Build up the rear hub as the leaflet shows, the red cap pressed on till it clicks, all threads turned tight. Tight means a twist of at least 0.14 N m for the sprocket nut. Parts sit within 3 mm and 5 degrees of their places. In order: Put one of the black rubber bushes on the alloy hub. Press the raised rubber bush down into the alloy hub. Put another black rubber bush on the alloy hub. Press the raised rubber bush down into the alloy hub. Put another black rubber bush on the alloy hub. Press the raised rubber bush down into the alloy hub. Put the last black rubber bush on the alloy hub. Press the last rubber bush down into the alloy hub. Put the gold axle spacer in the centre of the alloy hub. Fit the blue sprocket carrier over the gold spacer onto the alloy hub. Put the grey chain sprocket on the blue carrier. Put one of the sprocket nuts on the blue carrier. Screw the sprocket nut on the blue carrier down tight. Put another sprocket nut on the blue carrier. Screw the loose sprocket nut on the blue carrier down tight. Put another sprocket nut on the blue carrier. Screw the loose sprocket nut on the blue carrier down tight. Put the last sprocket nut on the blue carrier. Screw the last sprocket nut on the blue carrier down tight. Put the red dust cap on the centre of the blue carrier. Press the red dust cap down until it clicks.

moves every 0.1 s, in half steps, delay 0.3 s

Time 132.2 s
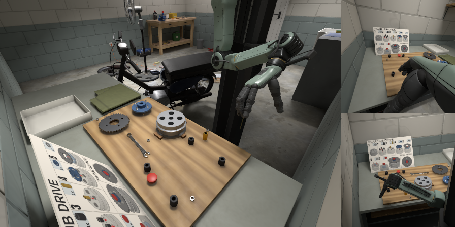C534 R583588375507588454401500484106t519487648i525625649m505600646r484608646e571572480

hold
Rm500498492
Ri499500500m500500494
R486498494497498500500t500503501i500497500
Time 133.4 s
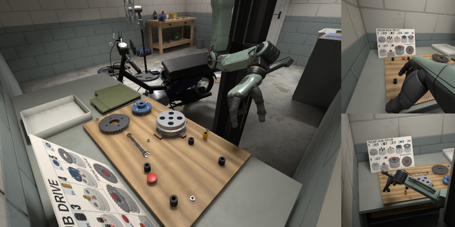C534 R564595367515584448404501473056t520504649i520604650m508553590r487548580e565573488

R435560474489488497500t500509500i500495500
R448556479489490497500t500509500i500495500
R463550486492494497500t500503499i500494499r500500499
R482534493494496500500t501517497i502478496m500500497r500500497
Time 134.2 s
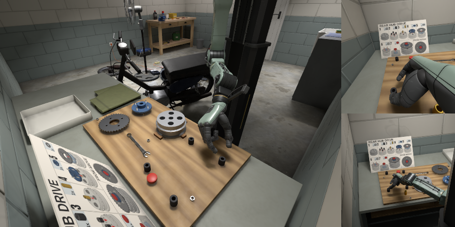C534 R545614358526577441409500459019t520528648i521578648m508552588r487548578e564573492

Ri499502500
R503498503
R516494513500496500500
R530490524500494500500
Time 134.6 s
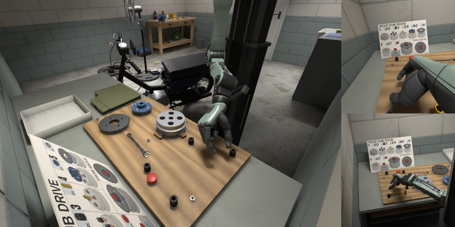C534 R545614358526577441409500459029t519523649i519589650m508552590r487548580e564573492

R540496534501492499500
R545502537500490500500
R538510533500492500500
R527512521500494500500
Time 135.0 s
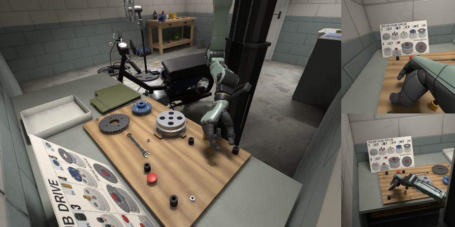C534 R550613362528577442410500456029t519523649i519589650m508553590r487548580e564573498

R513508510
hold
hold
R501500501
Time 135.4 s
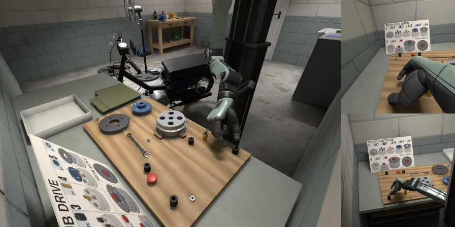C534 R557615367530577444412499452029t519523649i519589650m508553590r487548580e564573503

R516500513500496500500
R525500523500492500500
R518500518
hold
R501500499
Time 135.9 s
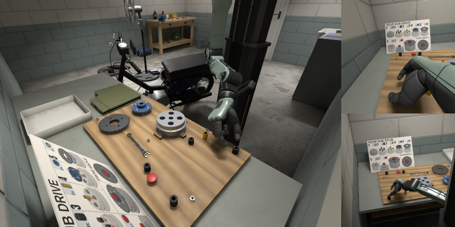C534 R559615369532577444413500450029t519523649i519589650m508553590r487548580e564573506

hold
hold
hold
R506518492t500504500i500496500
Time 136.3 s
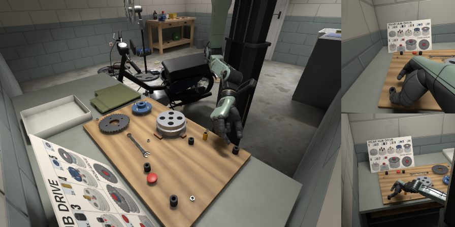C534 R561615371533577445414500449029t519523649i519589650m508553590r487548580e564572507

R511538480t500505500i500494500
R513544479t500505500
R510536482t500504500i501494500
R506520492t500504500i501494500
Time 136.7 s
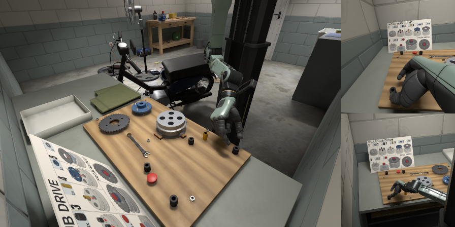C534 R562618369533577445414499449027t519525649i519588650m508552590r487548580e564573504

R501506499i501494500
Rt500504500i500494500
Rt500504500i500494500
Rt500504500i501494500
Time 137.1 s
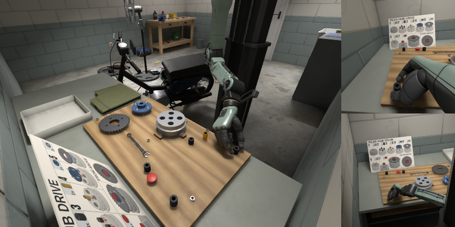C534 R563624366533577445414500449018t520530649i520580650m508552590r487548580e564573501

Rt500504500i501494500
Rt500501500i500499500
Rt500504499i500495498m500500499r500500499
Rt500509498i501491497m500500496r500500497
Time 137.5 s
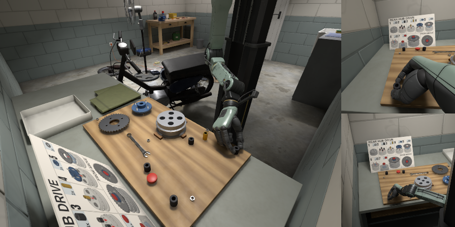C534 R563624366533577445414500449011t520534649i521574651m508552590r487548580e564573501

Rt501513497i502487496r500500496
R500496500m500500496r500500496
R497482503500502500500t502514496i502488496m500500496r500500496
R492468506501506499500m500500496r500500497
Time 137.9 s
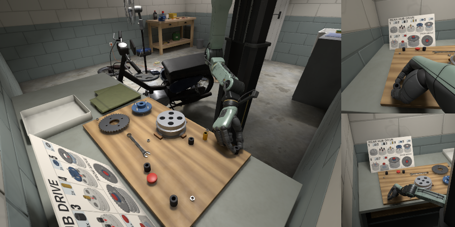C534 R563624366533577445414500449009t519534649i521572650m508553588r487548578e564573501

R469456514501516499500m500500496r500500497
R443450525500524500500t501512497m500500496r500501497
R426454537500528500500
R417460541500530500500m500500497r500501497
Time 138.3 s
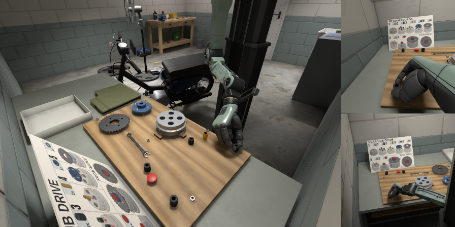C534 R562619367531577444412500452007t520536648i521571650m508553583r487548574e564573503

R411466541500532500500m500500497r500501497
R408470541501532501500
R407474542501532501500m500501498r499501498
R407478542500532500500
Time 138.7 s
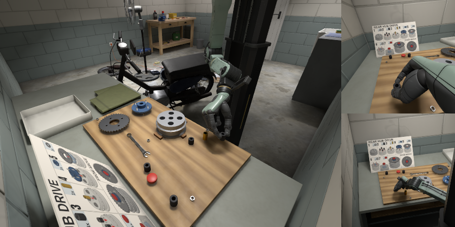C534 R545610375519577439404501471007t520536648i521571650m508553579r487549570e565572508

R405482544500534500500m500501499r499502499
R404486542503534500500
R405494541503532500500
R408504541501532501500
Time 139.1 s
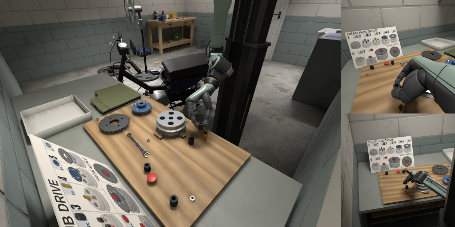C534 R524604384505577436400502495008t520536648i521571650m508554576r486551568e567572509

R428516532501528501500
R452526523501520501500
R475520511501512501500
hold
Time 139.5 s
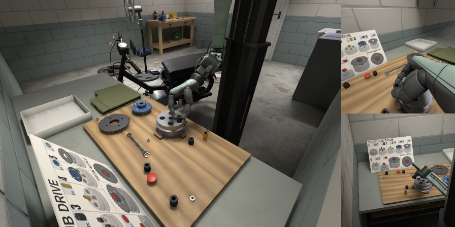C534 R503603393490577437402502518008t520536648i521571650m508554576r486552567e569572506

hold
hold
R501508501
R503516503499500501500
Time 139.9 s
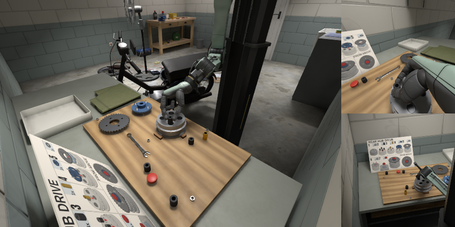C534 R499607395486578439403502525008t520536648i521571650m508554576r486552567e569572505

R501518504
R500516500
R500510500
hold
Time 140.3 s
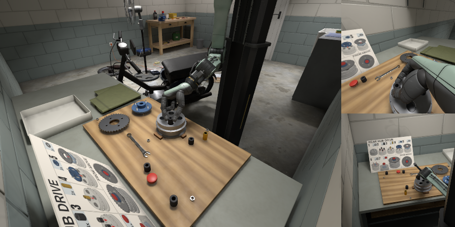C534 R499609396485577439403501525008t520536648i521571650m508554576r486552567e569572506

hold
hold
Rt501506499i501494499
Rt500499500i500499500
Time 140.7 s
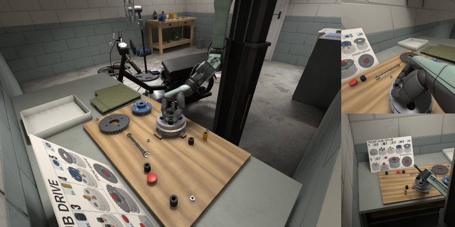C534 R499610396485577438403501525009t520535649i522572650m508554576r486552567e569572507

Ri500501500
hold
Rt500500499i500501500
Rt500499500
Rt500495500i499505500m500500501r500500501
Rt499495500i498508499m500501504r500498505
Rt499497500i498508499m500498508r500499506
Rt499500500i499504500m500496507r500499506
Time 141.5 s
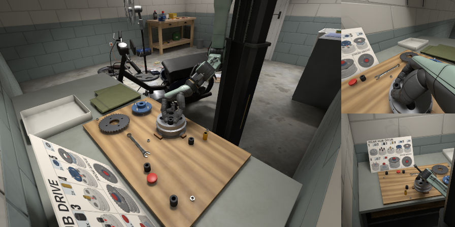C534 R499611396485577438403501525012t520533648i521574650m508554576r486552567e569572507

R500486500503502503500t500502500m500499507r501499506
R504466501506506508500m500500506r501499505
R506464503506506508500m500502504r501498505
R504482501m500500503r500499503
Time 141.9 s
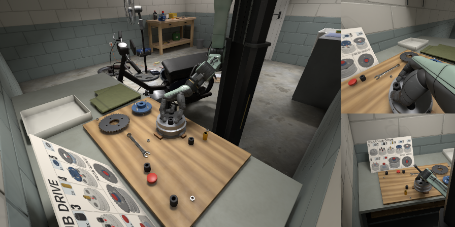C534 R499610396485578439403501525018t519529648i520582650m508551584r486551574e569572506

R500496500
hold
hold
Rt500502500i500497500
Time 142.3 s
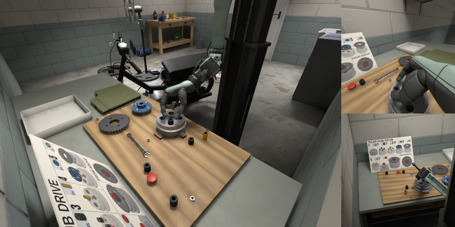C534 R499605396480579442404496528017t520531648i520582650m508552589r487549580e568573506

Rt500504500i501495500
hold
Rt500503500i501495500
Rt500503500i500496500
Rt500503500i500496500
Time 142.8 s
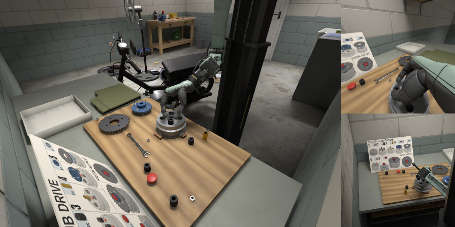C534 R499605396480579441404496528012t520534648i521578650m508552589r487549580e568573506

Rt499503500i500495500
Rt500503500i501495500
Rt500503500i501495500
Rt500504500i501495500
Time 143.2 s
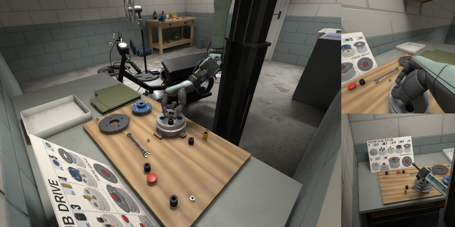C534 R499605396480579442404496528006t520537648i521573650m508552589r487549580e568573506

Rt500504500i500495500
Rt500504500i500495500
Rt500504500i500495500
Rt500504500
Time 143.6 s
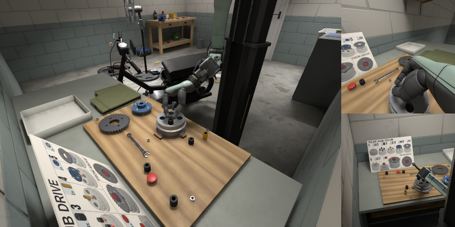C534 R499605396480579442404496528000t520541648i522567650m508552589r487549580e568573506

R500508500t499504500
R500524500t500504500i500499500
R500536500t500501500
R499542501t499507498i501492498m500500499r500500499
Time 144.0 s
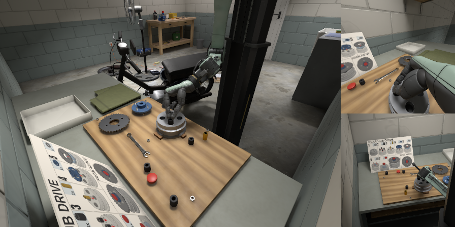C534 R499605396480578441404496528000t520545649i522563650m508552589r487549580e568573506

R499552501t498508497i501492497m500500498r500500498
R499558499t498509497i502490497m500500497r500500497
R499552499i502489496m500500497r500500497
R499548499t496510497i502487496m500500497
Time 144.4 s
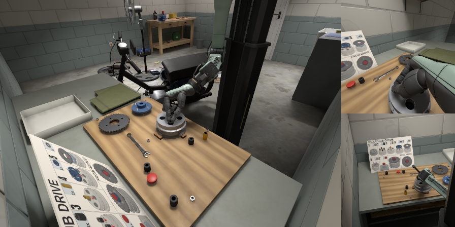C534 R500610396479578440404496528000t523546649i522563651m508552589r487549579e568572506

Rt495511496r500500498
R499544496t495512496i502486495
Rt495513495i502485494m500500499
R499530496t494510496i501489496
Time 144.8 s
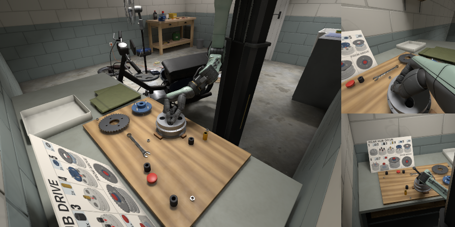C534 R500612396479576439404495528000t526546649i523563651m508552585r487549576e569572507

R499508496t493497499i499504500m500500502r500500502
R496484487t493483500i497520500m499500505r500500504
R490464476501496499500t493478500i496526499r500500505
R479460459497492500500t496479500i496524499r500500503
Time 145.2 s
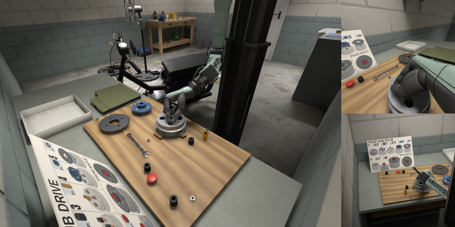C534 R499611396479578440404496528000t526545648i523563651m508552584r487549575e568572507

R468474436496488499500t499490500i498512499
R459494419496486499500t500497500i500503500
R455506412494486500500
R456512414493486499500t500501500
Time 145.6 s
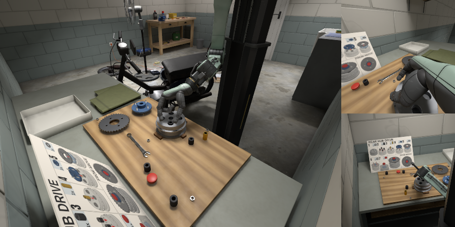C534 R495605387483577439403497522029t519523648i519589650m508552589r487549580e566573498

R458516418493486499500
R458520421494488500500
R459526419494488500500
R465534431494488497500
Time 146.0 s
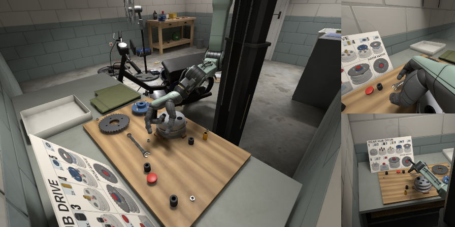C534 R486607368491575434401499512029t519523648i520590650m507552589r487549580e559573483

R475536452496490499500
R486528475497494500500
hold
R501502501
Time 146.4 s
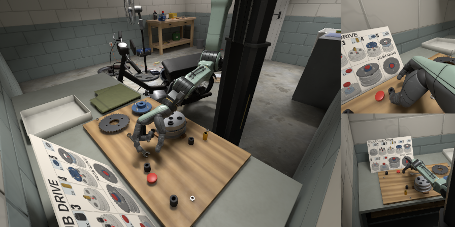C534 R479613354497573431400500504029t519523648i520590650m507552589r487549580e553570472

hold
hold
hold
R501520490t500501500
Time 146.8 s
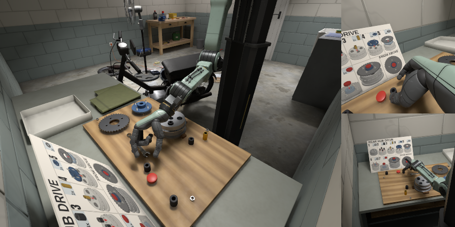C534 R478615352498572431400500502029t519523648i520590650m507552589r487549580e551569469

R503540480t500504500i500496500
R501542476
R499534479t500504500i500496500
R500520489t500503500i500496500
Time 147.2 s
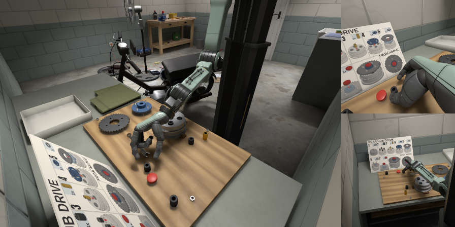C534 R478620350498572431400500502027t519524648i520589650m507552589r487549580e550569467

Rt500503500i500496500
Rt500503500i500496500
Rt500503500i500495500
Rt500503500i500495500
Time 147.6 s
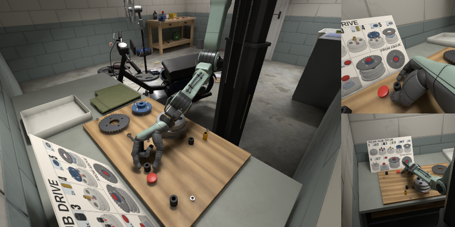C534 R478625347498572431400500502021t520528648i520584650m507552589r487549580e548568463

Rt500504500i500495500
Ri500495500
Rt499504500i500495500
Rt500504500i501495500
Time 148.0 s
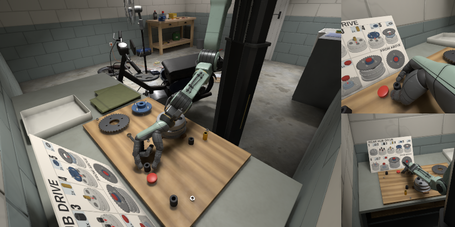C534 R478625347498572431400500502015t520532649i521579650m507552589r487549580e548568463

Rt500504500i501495500
R500498500t500501499i500497499
R500484503500502500500t501506498i501493497m500500498r500500498
R503468511500504500500t501511497i501489496m501500496r500500496
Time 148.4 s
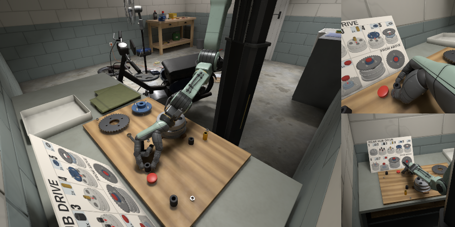C534 R478625347498572431400500502009t519535649i521575651m507552589r487549580e548568463

R507456535500510500500t501513497i501489497
R514452562500516500500m500500496r500500496
R520454582500520500500m500500496r500500497
R521458592500522500500m500500496r500500497
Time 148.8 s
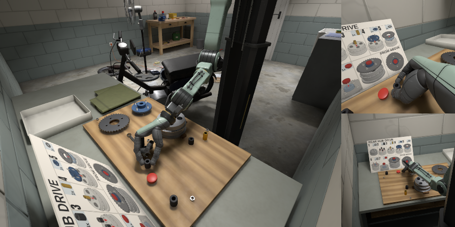C534 R479618351496572431400500506007t519536648i521573650m508552586r487549576e551569467

R521464598500524500500m500500496r500501497
R521470600500524500500
R521474600500522500500t502511497m500500496r500501497
R520478602500522500500
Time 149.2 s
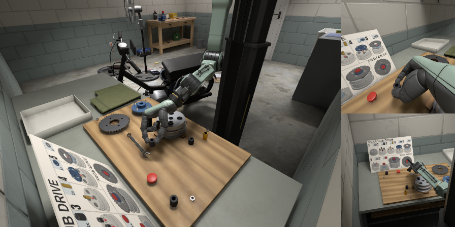C534 R483609370484572433403500522007t519537648i521573650m508553581r487549573e559573483

R521486603500524500500m500501497r500501497
R521494598500522500500
R517510579500518500500
R511520554500514500500i502489496m500501499r500501499
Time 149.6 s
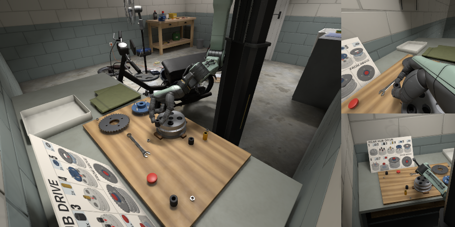C534 R487604393473572436408500539007t520537648i521573650m508553577r487550569e566573499

R506518528
hold
R500502500503502500500
hold
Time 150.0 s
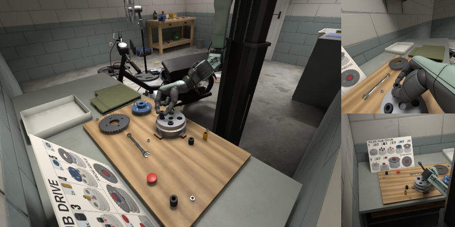C534 R490606405467572439412501548008t520537648i521573650m508554576r487551568e570572508

hold
R500508500
R500516500500500497500
R499518499
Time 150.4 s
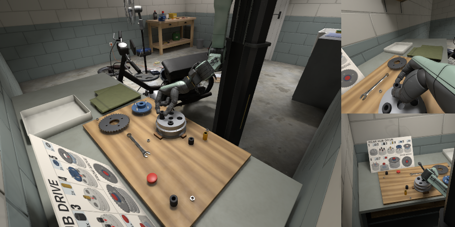C534 R490607406467572440413500548008t520537648i521573649m508554576r487551568e570572507

R500516497
R501510499
hold
hold
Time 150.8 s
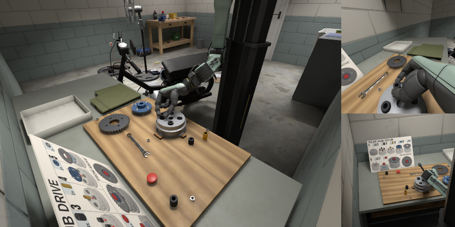C534 R490610405467573440413501549008t520537648i521573649m508554576r487551568e570572507

Rt500505499i500495499
Rt499500500i500500501
Rt500499500i500501500
Rt500499500
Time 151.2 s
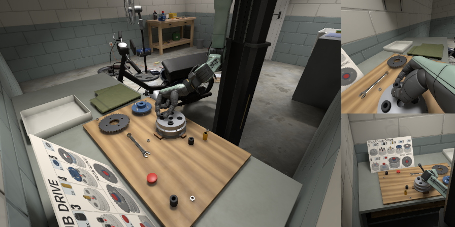C534 R490610405467573439413501548008t520537648i522573649m508554576r487551568e570572507

Rt500499500i500500499
Rt500499500i500501500
Rt500496500i500503500
hold
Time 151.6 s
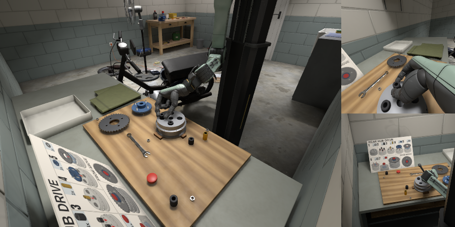C534 R490611405467573440413501548011t520535648i521575650m508554576r487551568e570572507

Rt500498500
Ri499502500m500499506r500498505
R500494500503500500500i499503500m500499507r500499506
R501480501508502500500t499499500m500500507r500499506
R503472500514504500500m500501505r500499507
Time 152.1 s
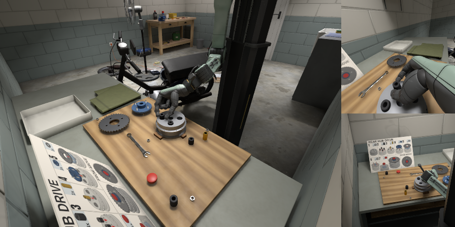C534 R490611405467573440413501548015t520532648i521578650m508554576r487551568e570572507

R503472497514504500500m500500503
R501480499510504499500m500500503r500499505
Rm499500503
R500498500501500501500
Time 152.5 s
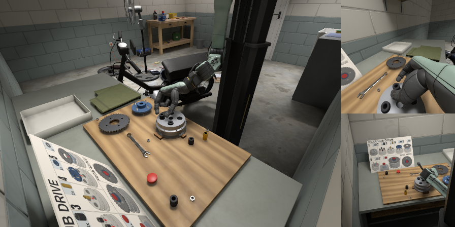C534 R490607406466577446413497550017t520531648i521581650m508554584r487549576e568573504

Rm500500502
R500500500500500500500
Rt500502500i500498500m500499502
Rt500504500i500496500
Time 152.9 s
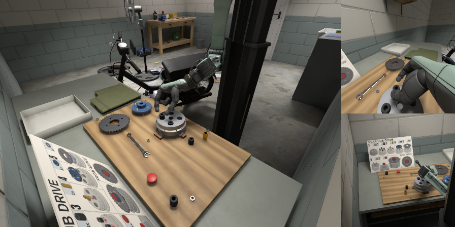C534 R490605406465579449414496551017t519531648i521581650m508554587r487549580e567573503

hold
Rt500503500i500496500
Rt500503500i500496500
Ri500496500
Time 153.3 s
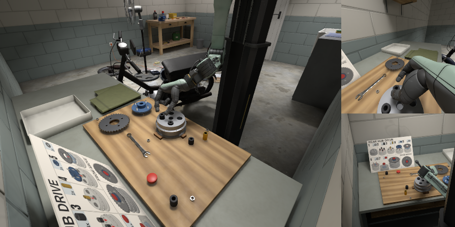C534 R490605406466579449414496551012t520534648i521578650m508552589r487549580e567573502

Rt500503500i501496500
Rt500503500i501496500
Rt500503500i501496500
Rt500503500i500496500
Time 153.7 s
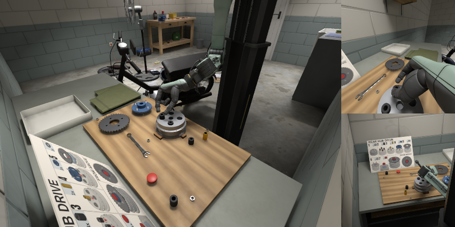C534 R490605406466579449414496551007t520537648i521574650m508552589r487549580e567573502

Rt500503500i500496500
Rt500503500i500496500
Rt499503500i500496500
Rt499503500i500495500
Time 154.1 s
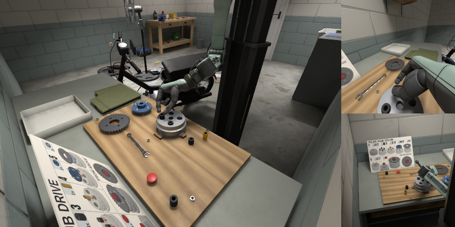C534 R490605406466579449414496551001t520541648i522569650m508553589r487549580e567573502

Rt500503500i501495500
Rt500504500
R500510500i500498500
R500524500t500504501
